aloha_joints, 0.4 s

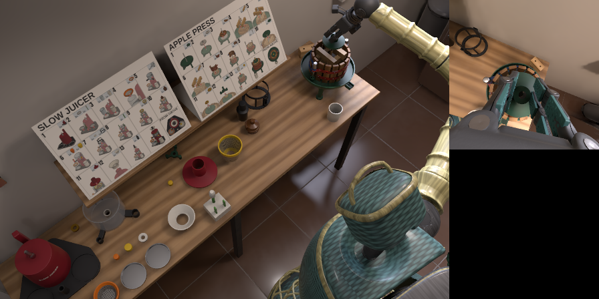R joints 109 69 87 90 -88 -79 7, 827 -531 1064, 44 9 -89, 25 -97 3, 31. Torso joints 526. Base. Camera -47 446 2323, 45 -22 -87, -52 -85 -5
[1.898, 1.197, 1.527, 1.576, -1.540, -1.371, 0.130, 0.28, 0.526, 0.000, 0.000, 0.000]

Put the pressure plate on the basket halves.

[1.895, 1.203, 1.520, 1.586, -1.548, -1.361, 0.140, 0.14, 0.526, 0.000, 0.000, 0.000]
